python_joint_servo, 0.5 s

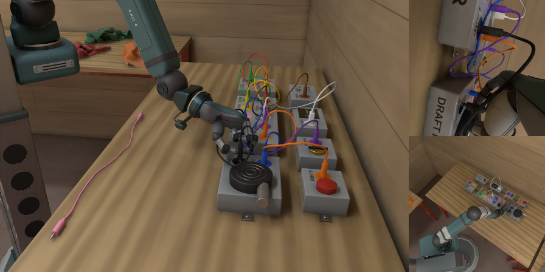R joints 71 55 98 -41 -66, 262 -669 67, -31 -79 -53, 91 -41 8, 0, tips 16 37 106, 19 58 108, 6 45 63. Torso joints 681. Base. Camera -237 -1177 481, 54 70 -46, 79 -61 0
arm.servo_j([1.243, 0.953, 1.718, -0.716, -1.150])
arm.gripper.move(0.000)
arm.move_thumb(0.016, 0.037, 0.106)
arm.move_index(0.019, 0.058, 0.108)
arm.move_middle(0.006, 0.045, 0.063)
torso.move(0.681)
base.move(0.000, 0.000, 0.000)

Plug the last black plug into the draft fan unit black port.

arm.servo_j([1.246, 0.973, 1.709, -0.724, -1.152])
arm.move_thumb(0.019, 0.050, 0.099)
arm.move_index(0.021, 0.045, 0.100)
